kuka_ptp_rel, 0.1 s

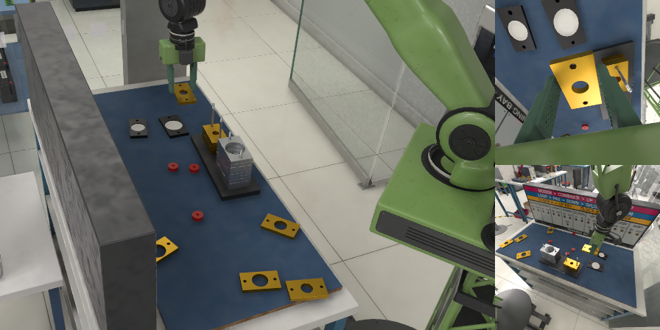R joints 3 44 112 7 28 33, 790 -19 160, -6 6 -100, -67 -74 0, 47. Torso joints 813. Base. Camera 83 1128 973, 31 -72 -62, -88 -46 9

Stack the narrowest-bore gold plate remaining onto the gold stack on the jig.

PTP_REL {A1 0.13, A2 -1.09, A3 2.93, A4 0.50, A5 -1.81, A6 -0.68}
GRIP(37.6)
